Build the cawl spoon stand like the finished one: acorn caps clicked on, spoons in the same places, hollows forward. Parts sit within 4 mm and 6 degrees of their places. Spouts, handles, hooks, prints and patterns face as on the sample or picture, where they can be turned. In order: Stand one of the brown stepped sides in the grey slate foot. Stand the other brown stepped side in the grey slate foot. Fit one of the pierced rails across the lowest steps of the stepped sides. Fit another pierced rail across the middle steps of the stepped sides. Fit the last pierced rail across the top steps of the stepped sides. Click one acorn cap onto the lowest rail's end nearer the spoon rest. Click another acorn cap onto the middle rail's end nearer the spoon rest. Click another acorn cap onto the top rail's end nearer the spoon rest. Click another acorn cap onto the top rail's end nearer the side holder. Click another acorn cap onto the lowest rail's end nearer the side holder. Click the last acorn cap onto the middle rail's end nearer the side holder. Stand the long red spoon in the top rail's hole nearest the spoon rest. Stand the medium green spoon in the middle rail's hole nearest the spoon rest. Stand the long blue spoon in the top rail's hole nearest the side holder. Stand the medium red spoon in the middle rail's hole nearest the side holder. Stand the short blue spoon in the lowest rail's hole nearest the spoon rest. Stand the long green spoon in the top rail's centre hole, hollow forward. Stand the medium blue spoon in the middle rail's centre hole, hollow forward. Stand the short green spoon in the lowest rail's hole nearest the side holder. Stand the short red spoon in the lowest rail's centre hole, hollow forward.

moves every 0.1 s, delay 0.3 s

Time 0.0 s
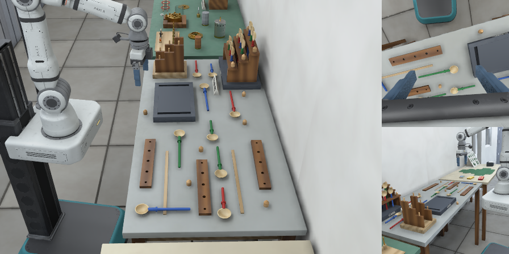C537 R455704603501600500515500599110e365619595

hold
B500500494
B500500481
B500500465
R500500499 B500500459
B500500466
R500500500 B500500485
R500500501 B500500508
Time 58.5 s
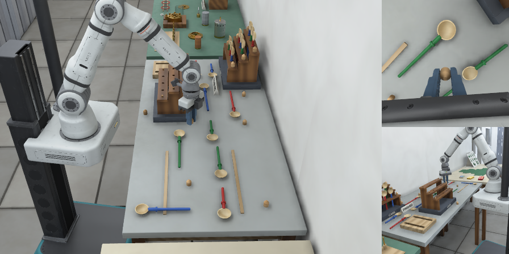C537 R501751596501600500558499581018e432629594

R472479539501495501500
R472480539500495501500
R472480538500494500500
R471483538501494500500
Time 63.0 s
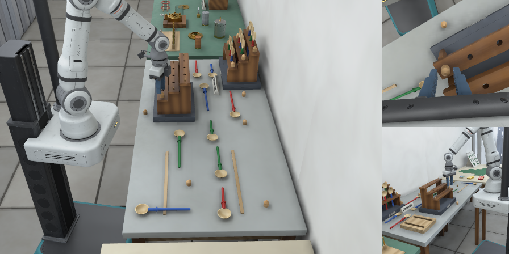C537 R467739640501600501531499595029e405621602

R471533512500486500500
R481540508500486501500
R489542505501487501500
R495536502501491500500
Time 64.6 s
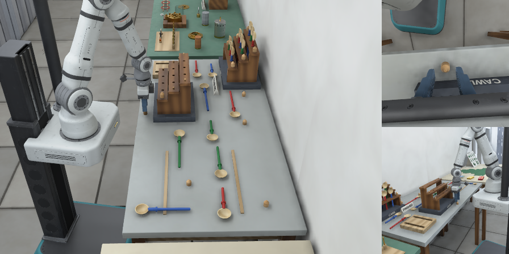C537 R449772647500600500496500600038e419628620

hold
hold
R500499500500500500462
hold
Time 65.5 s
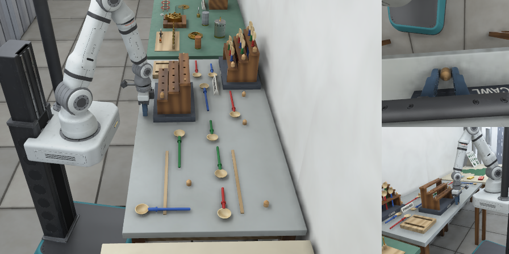C537 R449778647500600500496500600020e425632625

R500488500
R500475500
R501461500
R502451500
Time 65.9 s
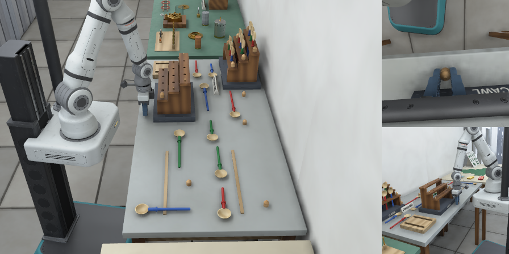C537 R449778647500600500496500600017e425632625

R504447499500500500500
R506446498
R511447498
R515449497
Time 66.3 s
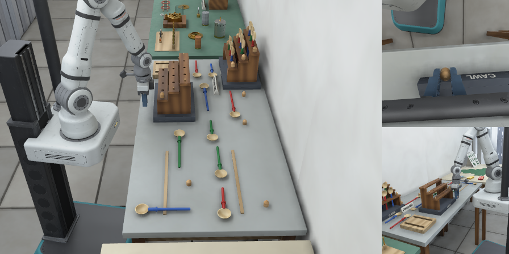C537 R450762647501600501496499600017e413625614

R523453495
R531458493
R540470490
R547482488
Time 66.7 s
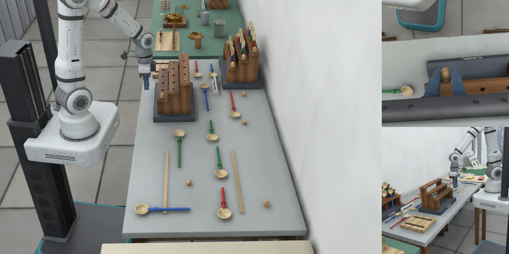C537 R455737646501600501496499600017e398620599

R550495488
R546504489
R530515493
R512521497
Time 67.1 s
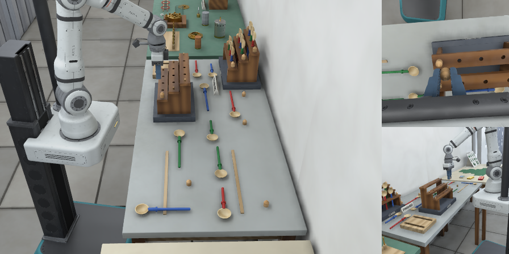C537 R470726642500600501496499600017e401620600

R502516499
hold
R500501500
hold
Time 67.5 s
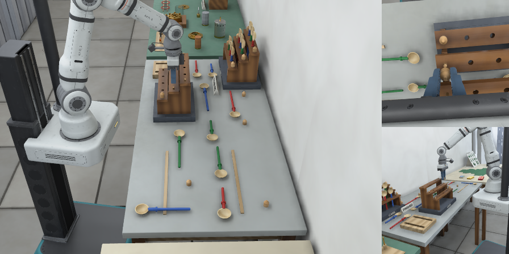C537 R483731639500600500496500600017e412623604

hold
R499505500
R499511500
R499512500
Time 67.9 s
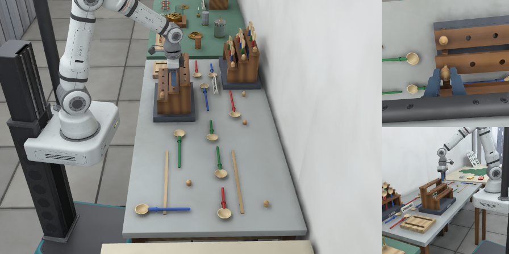C537 R483732639501600500496500600017e413623604

R500510500
R500509500
R500509500
R500507500
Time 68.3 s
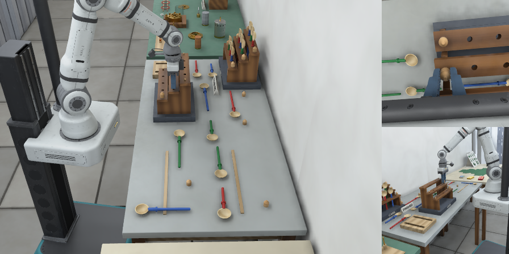C537 R483736639501600500496500600017e414624605

R500506500
hold
hold
R500500500
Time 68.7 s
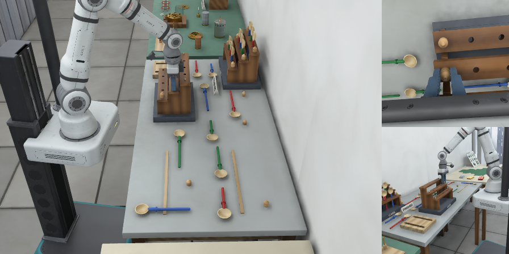C537 R483739639501600501496500600018e416624606

R500495500
R500494500
hold
hold
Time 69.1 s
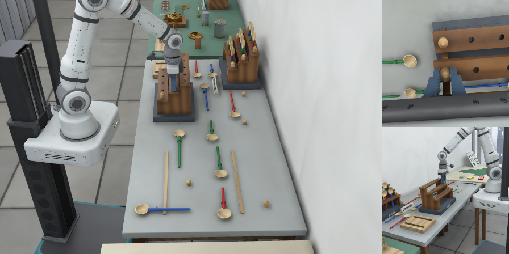C537 R483739639501600500496500600018e416624606

hold
R500501500
R500503500
hold
R500500499500500500512
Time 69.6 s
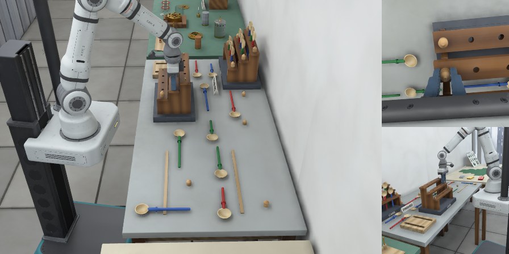C537 R483738639501600500496500600018e415624605

hold
R500499500
hold
hold
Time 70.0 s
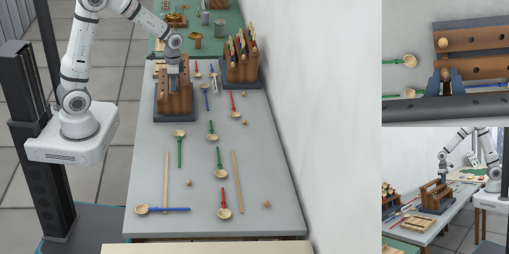C537 R483739638501600500496500600018e416624605

hold
R500498500
R500488500
R501476500
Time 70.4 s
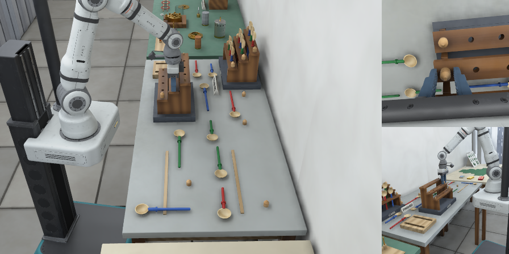C537 R483739639501600500496500600030e416624605

R505463499
R513458498
R529470496
R543489495500500500508
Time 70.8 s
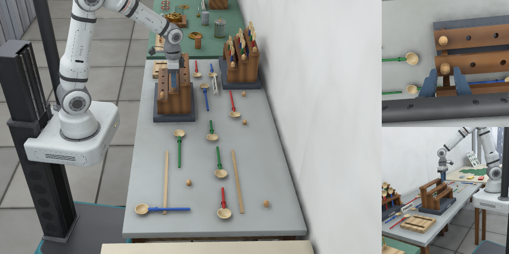C537 R484732639501600500496500600030e413623604

R551506494
R551514493
R550517493
R550518494
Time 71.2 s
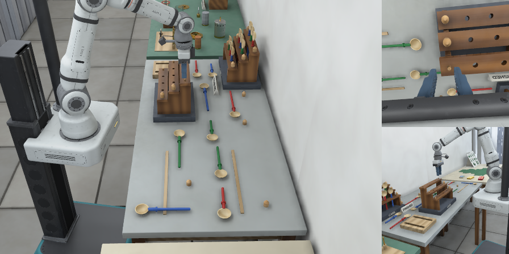C537 R497721637501600501496499600036e416624604

R551518494
R550517493
R550517493
R550517494
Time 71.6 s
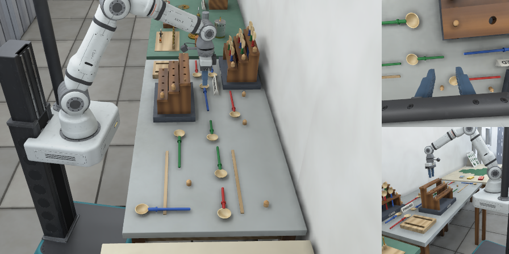C537 R519728634500600500496500600038e435632607

R551517494
R550519494
R545525494
R539533495
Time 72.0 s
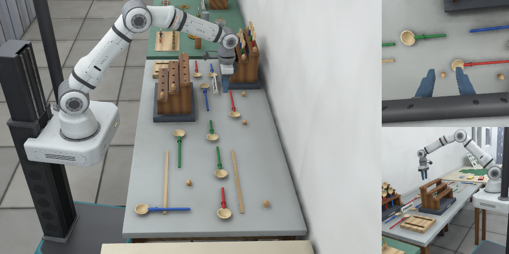C537 R541736631500600500496500600038e453645609

R529541497
R519545498
R508539499
R502529499
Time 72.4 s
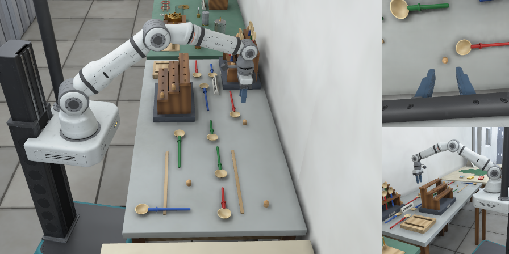C537 R559748628500600500496500600038e469663609

R499515500
hold
hold
R500499500
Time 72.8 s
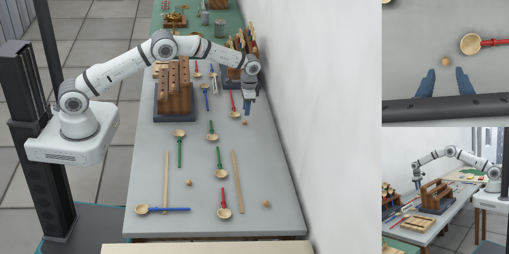C537 R562763628501600500496500600038e476674610

R500501500
R500510500
R500520500
R500527500
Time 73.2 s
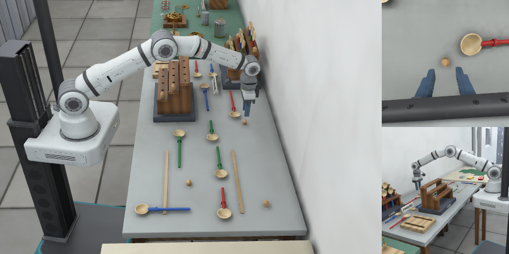C537 R562763628501600500496500600038e475674610

R500528500
R499523500
R499517500
R500508500
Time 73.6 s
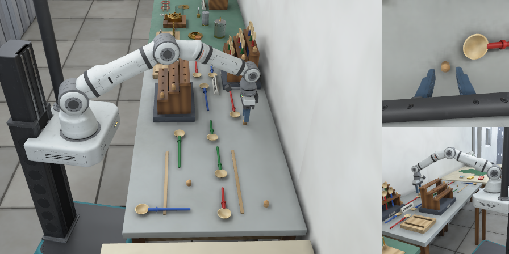C537 R563773628501600500496500600038e478679610

hold
R500500500
R499500500500500500463
hold
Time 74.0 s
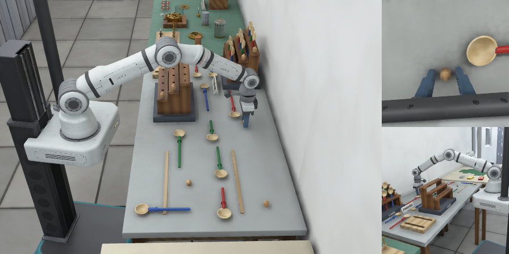C537 R562778628501600500496500600038e479681610

hold
hold
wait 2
R500498500
R500488500
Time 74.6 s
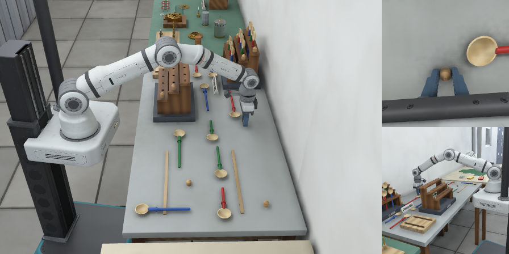C537 R562778628501600500496500600019e479681610

R500475500
R498461500
R495453501
R490449502
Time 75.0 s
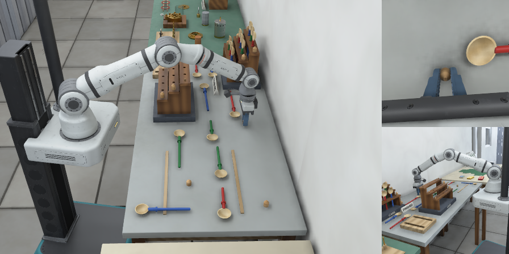C537 R562776628501600500496500600018e478680610

R486449502
R480451503
R474454504
R468458506
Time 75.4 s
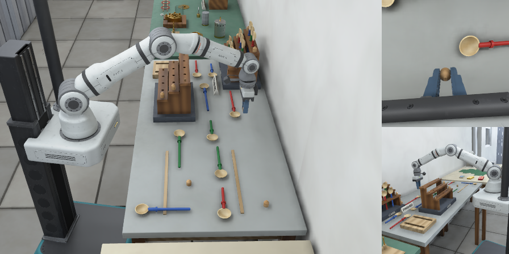C537 R560758628501600500496500600018e473670610

R464462506
R460467506
R457471507
R454474508
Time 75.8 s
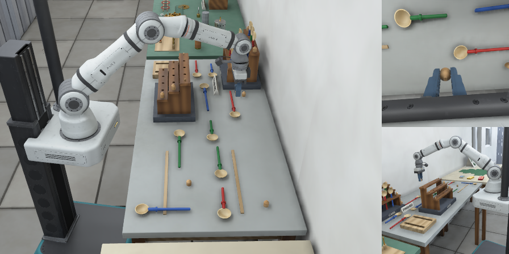C537 R550738630501600500496500600018e462654609

R453476508
R452478508
R452478508
R453478508
